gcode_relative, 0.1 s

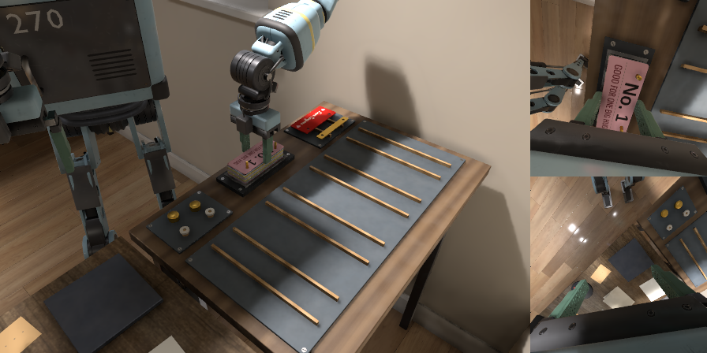R 425 -80 254, 0 0 -100, 0 100 0, 110. L 230 333 48, 0 1 -100, 87 50 0, 57. Base. Camera 976 110 627, -73 24 -64, 32 95 -2

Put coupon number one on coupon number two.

T2 G91 G1 X0.0 Y0.0 Z0.0 A0.0 B0.0 C0.0 S68.8
